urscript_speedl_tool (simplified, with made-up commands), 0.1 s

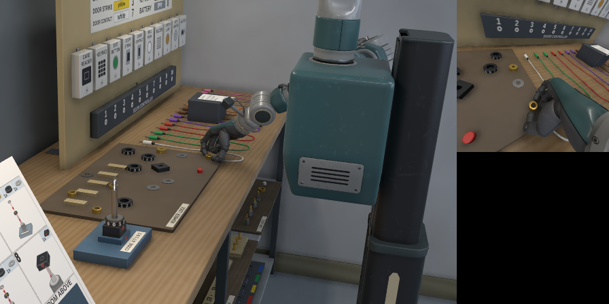R -20 599 1681, -36 91 -22, -54 -2 84, 16, tips 17 25 106, 17 68 108, 6 44 74, -9 40 66, -21 39 59. Base. Camera 605, 2 32 95, 100 -6 0

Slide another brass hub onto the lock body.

speedl(in_tool([0.000, 0.000, 0.000, 0.00, 0.00, 0.00]), a=5)
rq_move(223)
set_thumb([0.000, 0.000, 0.000])
set_index([0.001, -0.019, 0.000])
set_middle([0.000, 0.000, 0.000])
set_ring([0.000, 0.000, 0.000])
set_little([0.000, 0.000, 0.000])
set_base([0.000, 0.000, 0.00])
